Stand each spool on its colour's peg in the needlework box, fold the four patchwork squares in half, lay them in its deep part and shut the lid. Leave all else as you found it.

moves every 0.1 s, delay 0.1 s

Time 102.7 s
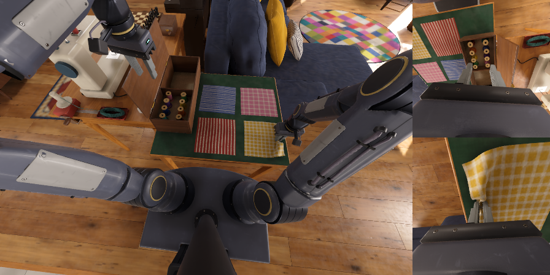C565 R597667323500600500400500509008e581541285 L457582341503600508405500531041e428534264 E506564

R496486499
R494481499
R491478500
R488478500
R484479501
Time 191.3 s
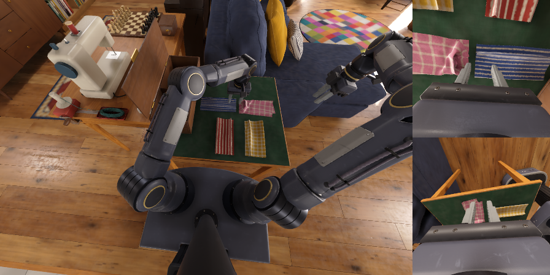C565 R626624353480598503483500402026e601551283 L544662379497600500400497509047e488581330 E506564

L499510499
L499505499
hold
hold
hold
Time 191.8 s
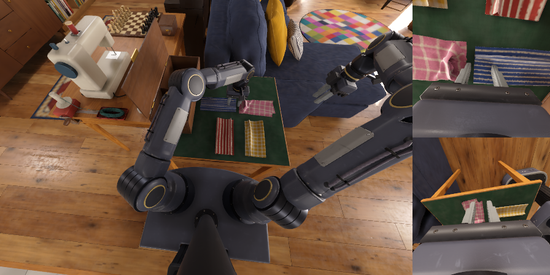C565 R626624353480598503483500402026e601551283 L544666379497600500400497509047e488583330 E506564

L499499500500500500494
hold
L498499500
hold
L499502500
L499504499
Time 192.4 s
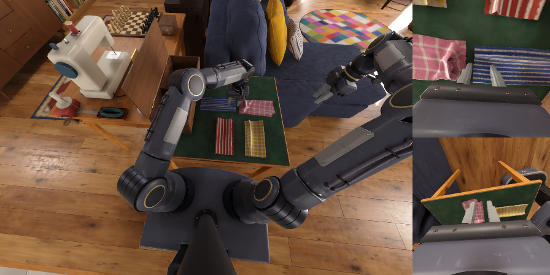C565 R626624353480598503483500402026e601551283 L543666379497600500400497509041e488583330 E506564

L499505499
L499504499
L499505499
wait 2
L498505499
L496505499
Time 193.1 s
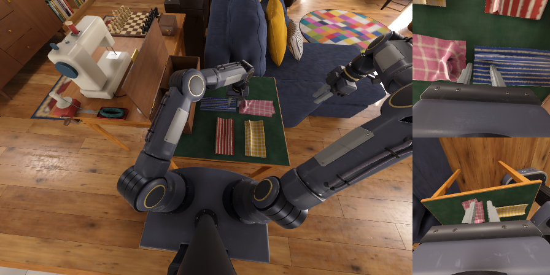C565 R626624353480598503483500402026e601551283 L544667379497600500400497509041e489584331 E506564

L495506499
L493506499
L491506500
L490506500
L490505500
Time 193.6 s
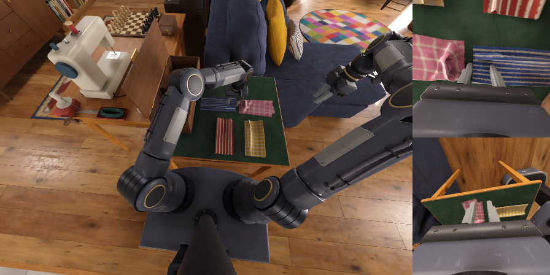C565 R626624353480598503483500402026e601551283 L542667380498600501400498509041e488583331 E506564

L491506499
L491506499
L491506499
hold
hold
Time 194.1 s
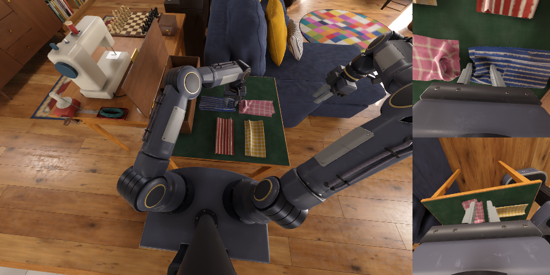C565 R626624353480598503483500402026e601551283 L540667380498600501400498509041e486581331 E506564

hold
L495506499500500501493
L495505499
L494505499
L493505499499500500504
hold
L496505499500500500493
hold
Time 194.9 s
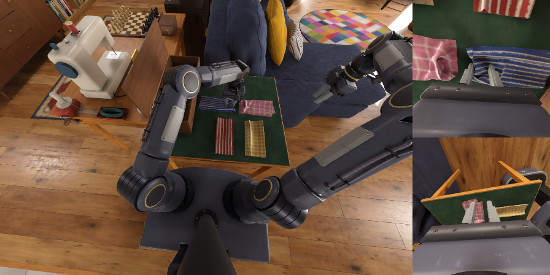C565 R626624353480598503483500402026e601551283 L539667380498600500400498509034e485581331 E506564

hold
L497504499
L499504499500500500493
hold
L500505498500500499493
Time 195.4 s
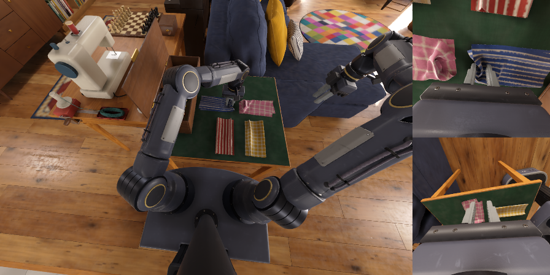C565 R626624353480598503483500402026e601551283 L538667380497600501400497508022e485581331 E506564

hold
L501504498499500499494
hold
L501504498500501499497
hold
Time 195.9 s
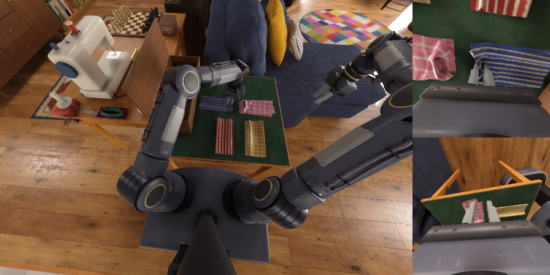C565 R626624353480598503483500402026e602551283 L538667380497600500400497508010e485581331 E506564

L501505498500500499497
hold
hold
L500504498
L500501498
L500497498499500499504
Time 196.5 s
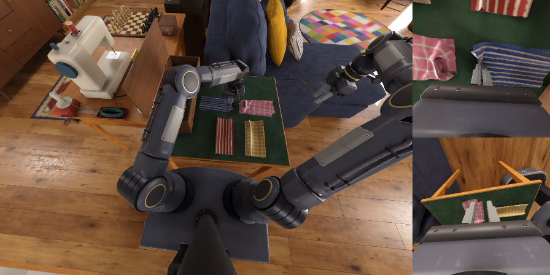C565 R626624353480598503483500402026e601551283 L538667380497600501400497509002e485581331 E506564

L499490498
L497484499500500499500
L497481499500500499500
L497481499500500499500
L497482500500500499500
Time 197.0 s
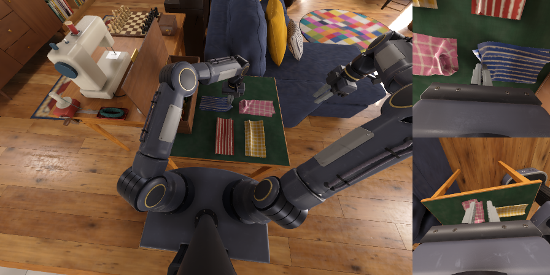C565 R626624353480598503483500402026e601551283 L538661380499600500400499508002e483578330 E506564

L497486499500500499500
L498489499
L498492499499500499500
hold
hold
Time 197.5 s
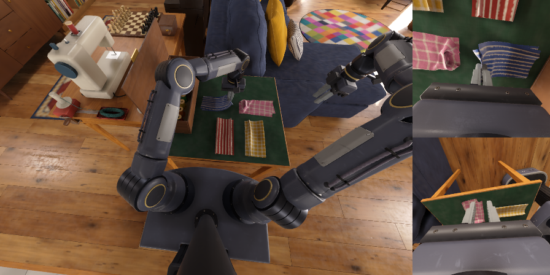C565 R626624353480598503483500402026e601551283 L537655380500600499400500509002e481574329 E506564

hold
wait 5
L496493499501499500500
L491485500502498500500
L486475501503497499500
L482469501504496499500
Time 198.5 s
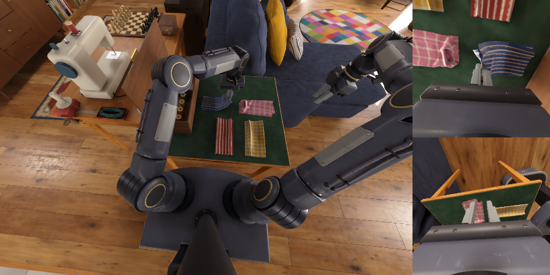C565 R626624353480598503483500402026e601551283 L535651380500600501400500507002e479572328 E506564

L478462501505495499500
L477459502505494500500
L477457502504494500500
L479457502504493499500
L482459502505490498500e483482486
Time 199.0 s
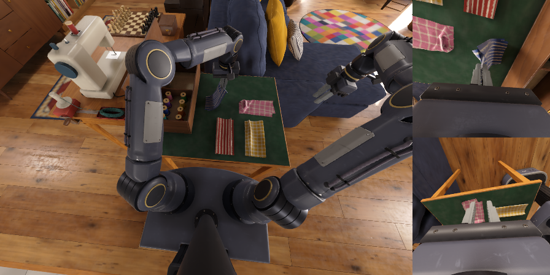C565 R626624353480598503483500402026e601551283 L524631381501600509400501497002e470559322 E506564

L486464502506486496500e486485487
L488466502506484496500
L489465502506484495500
L490464502505484495500
L490465502505484495500
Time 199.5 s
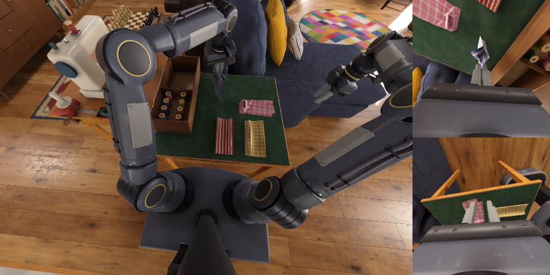C565 R626624353480598503483500402026e601551283 L518612383504598520404510472002e463550314 E506564

L490465502506483496500
L489465502506483495500
L489467502506484495500
L486470503506484495500
L483473504506484496500
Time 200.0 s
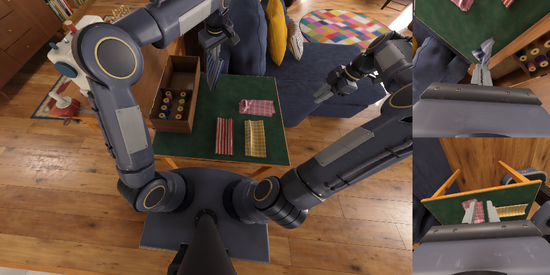C565 R626624353480598503483500402026e601551283 L513595384505595531418522447002e460544306 E506564

L480476504506484495500
L476480504504483494500
L472482504502483493500
L469487505501484493500
L466491505501484493500
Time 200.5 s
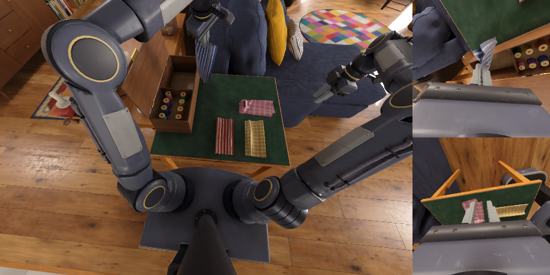C565 R626624353480598503483500402026e601551283 L501584387504592539439533428002e455540300 E506564

L462495505501483492500
L461497506501483492500
L461498506501484493500
L461499506501484493500
L463502505501483492500
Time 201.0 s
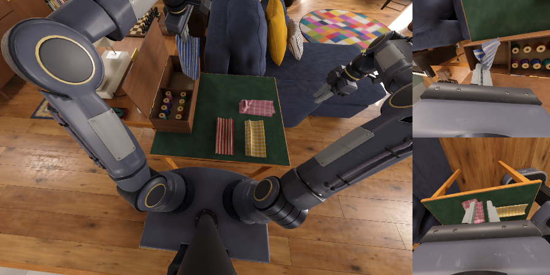C565 R626624353480598503483500402026e602551283 L483582390504591542467541415002e447538296 E506564

L467506504501484492500
L471515502501487495500
L476526501500491497500
L485535499
L492540497499499499500
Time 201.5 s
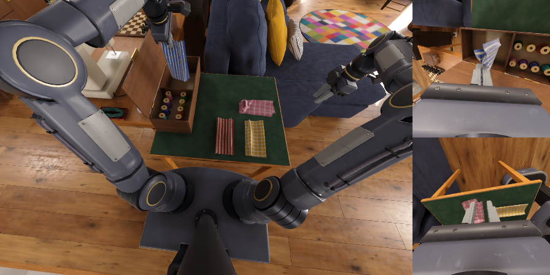C565 R626624353480598503483500402026e602551283 L468590392503590543492544410002e441537292 E506564

L498537496499500500500e495503505
L499534497
L499528497499500500500
L499522497
L500516498
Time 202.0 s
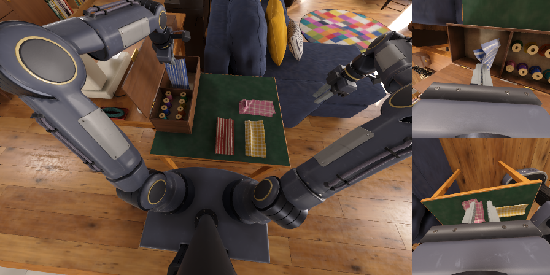C565 R626624353480598503483500402026e602551283 L467608391503591542492542410002e439538294 E506564

L500512498
hold
L499502499
L499499499499500499500
hold
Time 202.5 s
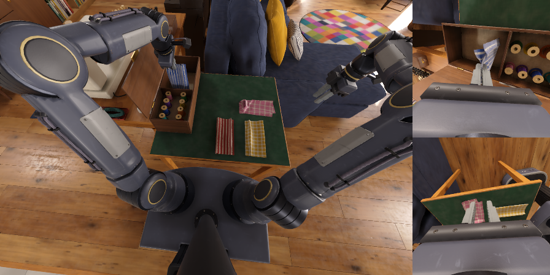C565 R626624353480598503483500402026e602551283 L467612391503591542492542409002e440539295 E506564

L499499499500500500500
hold
hold
hold
hold
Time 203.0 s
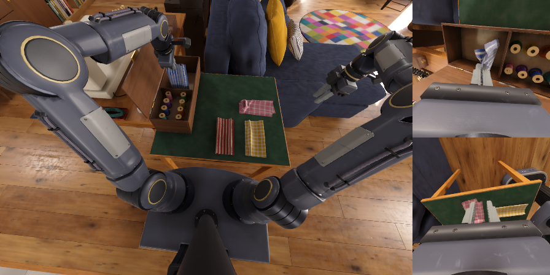C565 R626624353480598503483500402026e602551283 L467612391504591541492541409002e439539295 E506564

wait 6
L499504501
L499510502
L499518504
L499521507500499500500
L500523512
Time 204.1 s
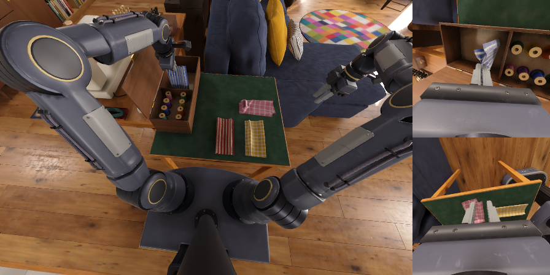C565 R626624353480598503483500402026e602551283 L467616392504591541492541409002e440540297 E506564

L500524517499500500500
L501523520
L501523520
L502522520
L501522520
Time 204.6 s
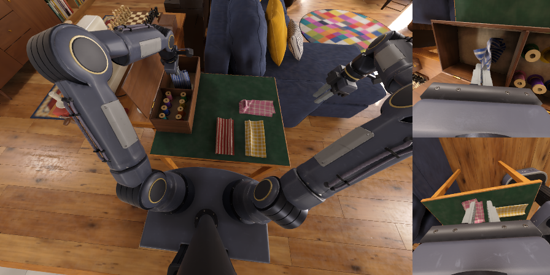C565 R626624353480598503483500402026e602551283 L467629401503592540492540409002e443546308 E506564

L501522521500500500500
L501523521
L502522521
L501522521500500500500
L501522521
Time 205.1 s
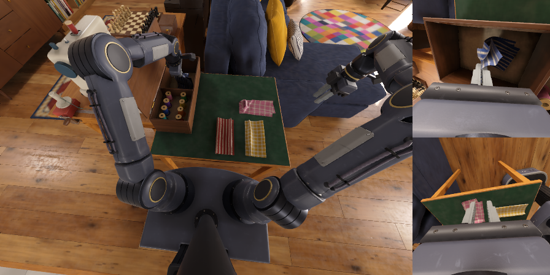C565 R626624353480598503483500402026e602551283 L468641412503592539492539408002e447555319 E506564

L501523521
L501522521500500500500
L501522521
L502521519
L501519517499500500500
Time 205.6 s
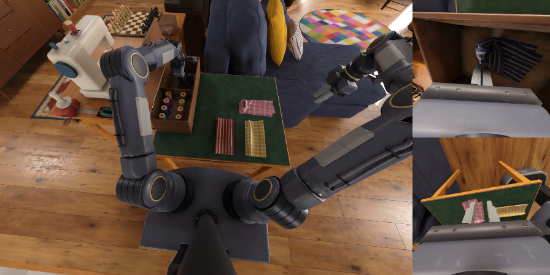C565 R626624353480598503483500402026e602551283 L469653423503592538492538408002e450569330 E506564

L501516515
L501513513
L501509509
L500506506
L499503503
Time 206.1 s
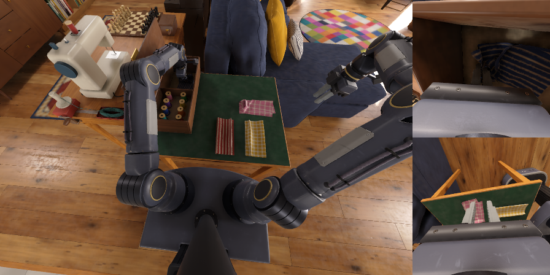C565 R626624353480598503483500402026e602551283 L470661431503593537491537408002e453581336 E506564

hold
hold
hold
hold
L500499501500499500518
L500499503
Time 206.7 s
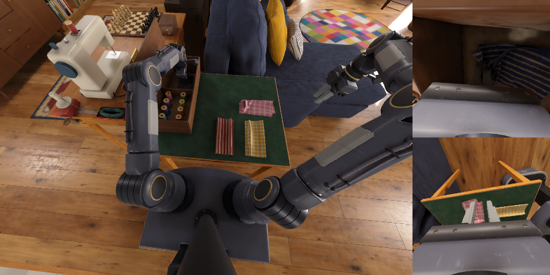C565 R626624353480598503483500402026e602551283 L470662432503593537492537408002e453582337 E506564

L500499504
L500500504
L500500503
L500499502
hold
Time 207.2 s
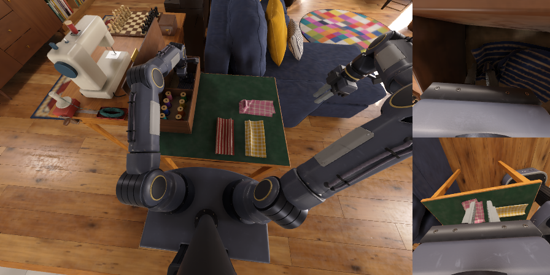C565 R626624353480598503483500402026e602551283 L470662434503593537492537408020e454585338 E506564

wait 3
L500499499
L503499500
L505499500500501499500
L506500500
L505499501
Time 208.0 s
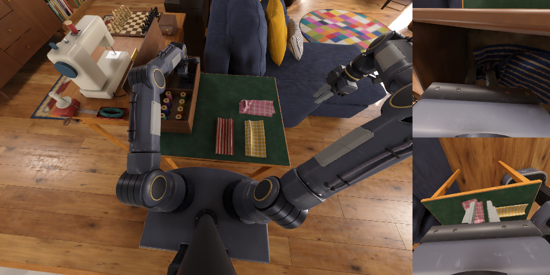C565 R626624353480598503483500402026e601551283 L472662435504593537492537408020e455586339 E506564

L505499501
L505499501
L506500500
L506500500
L505499500
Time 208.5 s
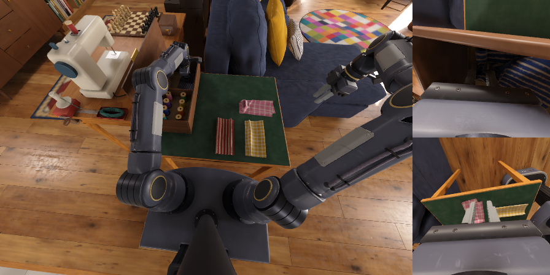C565 R626624353480598503483500402026e602551283 L475662436504593537492537408020e457588339 E506564

L504499501
L505499501
L505499501
L505499500
L505499501
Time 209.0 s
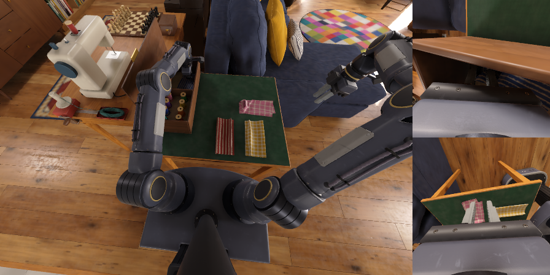C565 R626624353480598503483500402026e601551283 L478662437504593537492537408020e459590340 E506564

L505499501
L505499501
L505499501
L505499501
L505499501
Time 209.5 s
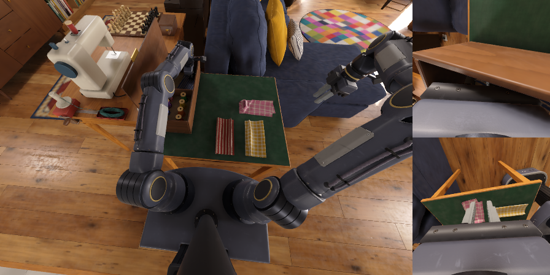C565 R626624353480598503483500402026e601551283 L481662438504593537492537408020e462593340 E506564

L505499500
hold
L500499499
hold
hold
L499495499
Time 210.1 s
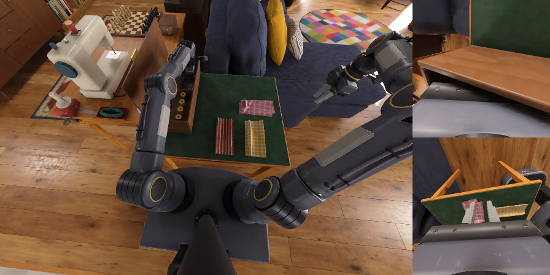C565 R626624353480598503483500402026e601551283 L482662438504593537492537408020e463595341 E506564

L499489499
L499482499
L498478498
L496476496
L494474493
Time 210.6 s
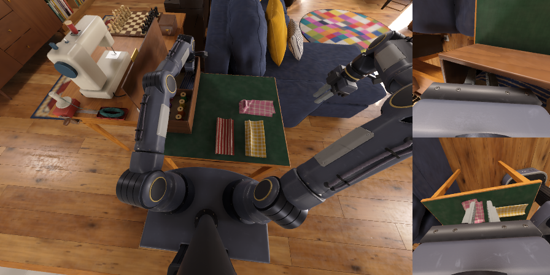C565 R626624353480598503483500402026e601551283 L482655438504593537492537408020e463592340 E506564

L492473490
L490474487
L488476485
L488476485
L489478486e487479489
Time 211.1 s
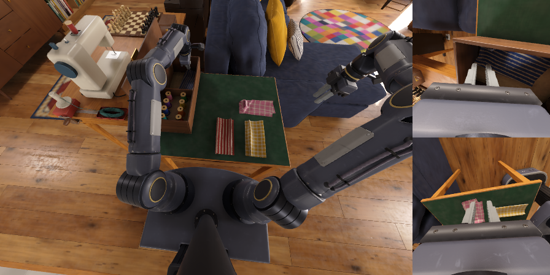C565 R626624353480598503483500402026e602551283 L477642433504593537492538408020e459578335 E506564

L489480487e488482490
L490483488e490485491
L493486490500500501500
L495489493
L496492495500500500500
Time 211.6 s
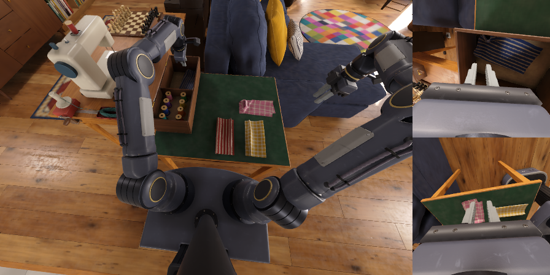C565 R626624353480598503483500402026e602551283 L473633427503593538492538408020e453568330 E506564

L497496496
hold
hold
hold
R493503502500500499508 L504498494499500500514
R485507504500500498500 L510496487498500500500
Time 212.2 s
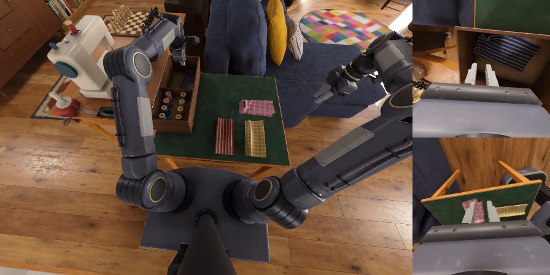C565 R626624353480598503483500402026e602551283 L472632426503593537492538408020e452566329 E506564

R476512507500499497500 L518494478497500500500
R471515509500498496500 L522494472496500500500
R465519512499497495500 L528494468495500501500
R460522514499497494500 L531497464495500501500
R459522514499498494500e483499516 L533500463494500501500
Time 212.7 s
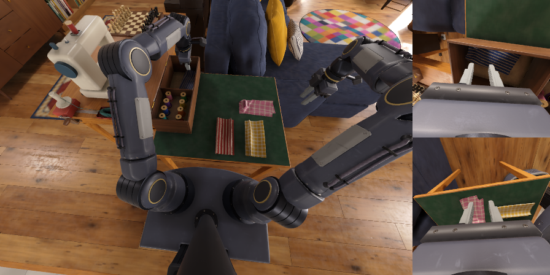C565 R615631357485599502485500401034e598550285 L482630416503595532492532406034e456559324 E506564

R459522513500498494500 L534502463494500500500
R459522514500498494500 L534504464494500500500
R460522513500498494500 L534504464494500500500
R460524513499497495500 L534504465494500500500
R462527512499498495500 L534505464494500500500
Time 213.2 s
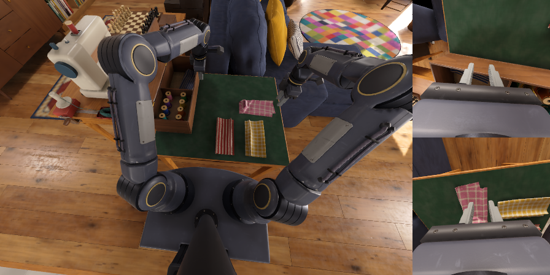C565 R594643365496600501489500401034e589550294 L500631397502597523491523403034e462553317 E506564

R466530510500499497500 L532505466494500501500e512498496
R472529507 L529504469495500501500e511500497
R480528504 L525503473496500500500
R487526502 L521502477496500500500
R494520500 L515501484
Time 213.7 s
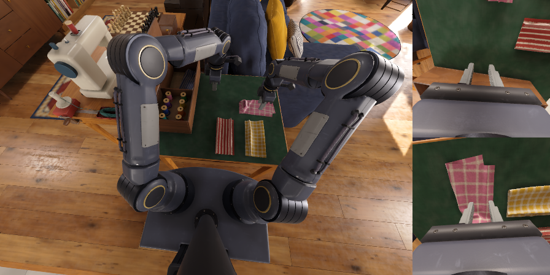C565 R578658370500600500491500400034e582556304 L516634381501599514491514401034e469551314 E506564

R498515499 L511501488498500500500
R500507499 L505500493
hold
hold
hold
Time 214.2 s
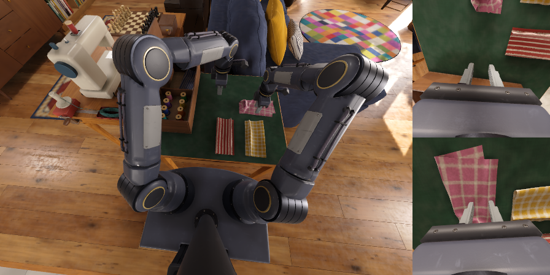C565 R577665370500600500491500400034e582559307 L521634376501599510491510401034e471551313 E506564

R499500499
R499501499
R500501499
R500501499
R500502500
R499502499
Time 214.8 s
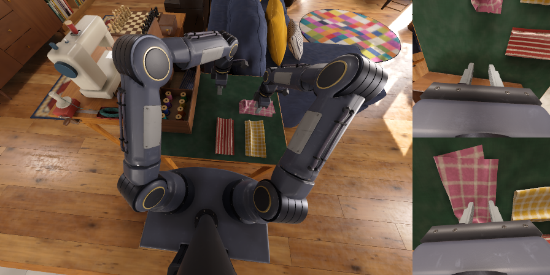C565 R577666370500600500491500400034e582559308 L521634376501599510491510401034e471551313 E506564

R499501499
R499501499
hold
R500501499
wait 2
R499501499500500500493
R499502499
hold
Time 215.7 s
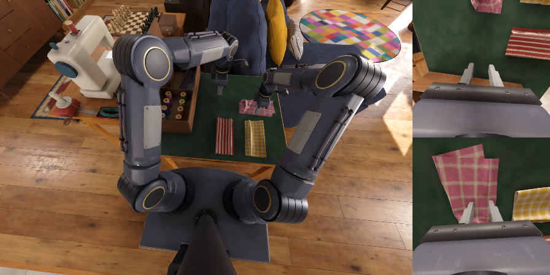C565 R577667370500600500491500400034e582559308 L521634376501599510491510401034e471551314 E506564

hold
R500501499500500500493
hold
R500502499500500500493
hold
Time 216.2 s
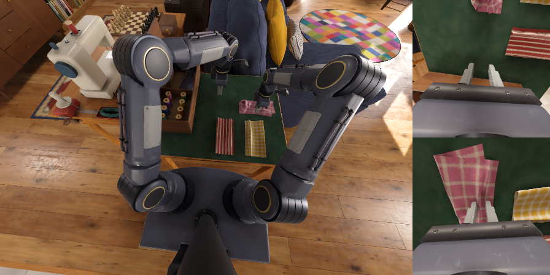C565 R577667370500600500491500400014e582559308 L521634376501599510491510401034e471551314 E506564

R499502499500500500495
hold
R499502499500500500497
hold
R500502498499500500497
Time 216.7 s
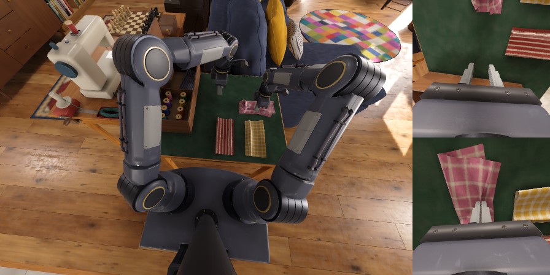C565 R577667370500600501491501400002e582559308 L521634376501599510491510401034e471551314 E506564

hold
hold
R499502498500500500504
hold
hold
hold
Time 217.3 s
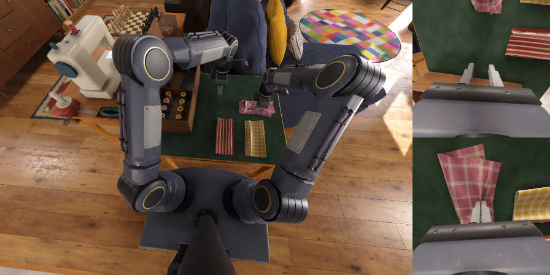C565 R577667370500600500491500400002e582559308 L521634376501599510491510401034e471551314 E506564

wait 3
R500496500
R500490502
R500481505
R500474507
R502471514
R502473520501499500500
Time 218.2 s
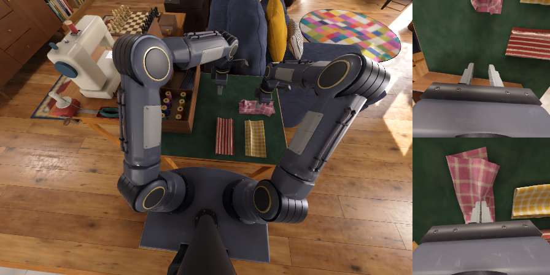C565 R577660372500600500491500400002e582558307 L521634376501599510491510401034e471551313 E506564

R503479528504499499500
R503487532506500499500
R503492536507500499500
R503496536507500499500
R504501536507500499500
